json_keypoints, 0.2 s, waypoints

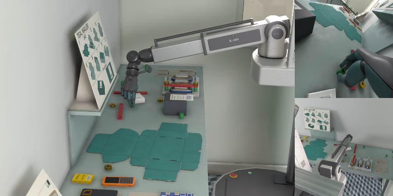R 727 185 27, -1 0 -100, 1 100 0, 17, tips 15 31 122, 24 64 123, 6 63 123, -9 32 78, -18 32 70. Base. Camera 229 2392 941, 17 -91 -37, -98 -19 0
{"arm": {"points": [727.4, 185.7, 147.2, 726.5, 166.5, 27.3, 726.7, 203.8, 27.1], "thumb": [15.4, 31.0, 121.8], "index": [23.7, 64.0, 122.7], "middle": [6.1, 62.7, 122.9], "ring": [-8.8, 31.5, 78.2], "little": [-18.3, 32.2, 70.3]}, "base": [0.0, 0.0, 0.000]}

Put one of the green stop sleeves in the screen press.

{"arm": {"points": [727.4, 185.7, 147.2, 726.6, 174.6, 27.2, 726.8, 195.7, 27.1], "thumb": [15.4, 37.0, 120.8], "index": [23.7, 62.0, 122.7], "middle": [6.1, 59.7, 121.9], "ring": [-8.8, 30.5, 75.2], "little": [-17.3, 32.2, 68.3]}, "base": [-0.1, 0.2, 0.000]}
